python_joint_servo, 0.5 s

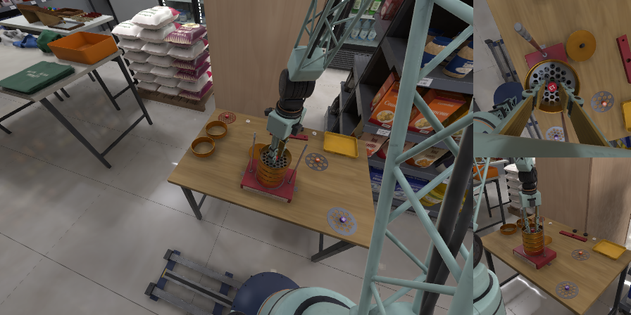R joints -23 31 126 0 23 -41, 581 237 235, 0 0 -100, 90 -43 0, 39. Torso joints 166. Base. Camera 51 235 854, 58 21 -79, 34 -94 0
arm.servo_j([-0.405, 0.548, 2.199, 0.004, 0.394, -0.720])
arm.gripper.move(0.039)
torso.move(0.166)
base.move(0.000, 0.000, 0.000)

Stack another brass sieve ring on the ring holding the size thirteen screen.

arm.servo_j([-0.446, 0.532, 2.038, 0.004, 0.573, -0.662])
